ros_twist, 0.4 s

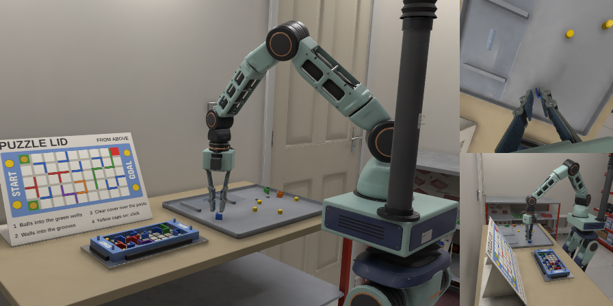R 527 134 49, 1 -1 -100, -80 -60 0, 18. Base. Camera -516 1041 459, 73 -67 -17, -67 -74 3

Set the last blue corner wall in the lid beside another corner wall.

twist: {linear: {x: 0.001, y: -0.001, z: -0.031}, angular: {x: 0.00, y: 0.00, z: 0.00}}
gripper: {position: 0.018}
cmd_vel: {linear: {x: 0.000, y: 0.000}, angular: {z: 0.000}}
